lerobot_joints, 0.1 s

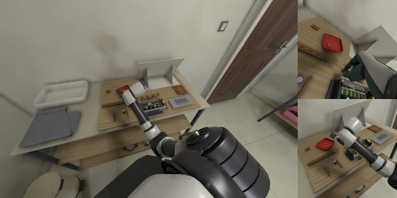R joints 21 6 101 -15 -83 28, 535 -322 111, 8 -5 -100, 85 -52 10, 0, tips 15 40 124, 17 53 126, 6 45 63, -10 43 56, -22 42 51. Torso joints 357. Base. Head -39 45. Camera 69 -54 658, 52 -44 -73, -63 -78 2
{"j1.pos": 21.1, "j2.pos": 5.6, "j3.pos": 101.4, "j4.pos": -15.5, "j5.pos": -83.4, "j6.pos": 28.0, "grip.pos": 0, "thumb_x.pos": 15.0, "thumb_y.pos": 39.8, "thumb_z.pos": 124.0, "index_x.pos": 16.7, "index_y.pos": 52.6, "index_z.pos": 125.8, "middle_x.pos": 6.3, "middle_y.pos": 45.0, "middle_z.pos": 63.0, "ring_x.pos": -10.1, "ring_y.pos": 43.4, "ring_z.pos": 55.6, "little_x.pos": -21.9, "little_y.pos": 41.7, "little_z.pos": 50.9, "t1.pos": 357.1, "forward.pos": 0.0, "left.pos": 0.0, "turn_left.pos": 0.0, "pan.pos": -39.0, "tilt.pos": 45.4}

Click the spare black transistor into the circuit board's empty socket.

{"j1.pos": 13.8, "j2.pos": 16.3, "j3.pos": 109.1, "j4.pos": -6.8, "j5.pos": -84.6, "j6.pos": 32.8, "grip.pos": 0, "thumb_x.pos": 20.0, "thumb_y.pos": 73.3, "thumb_z.pos": 106.1, "index_x.pos": 23.9, "index_y.pos": 18.7, "index_z.pos": 105.4, "middle_x.pos": 6.3, "middle_y.pos": 45.0, "middle_z.pos": 62.9, "ring_x.pos": -10.4, "ring_y.pos": 42.8, "ring_z.pos": 55.6, "little_x.pos": -21.4, "little_y.pos": 41.2, "little_z.pos": 51.5, "t1.pos": 357.1, "forward.pos": 0.1, "left.pos": 0.0, "turn_left.pos": 0.0, "pan.pos": -39.0, "tilt.pos": 45.4}
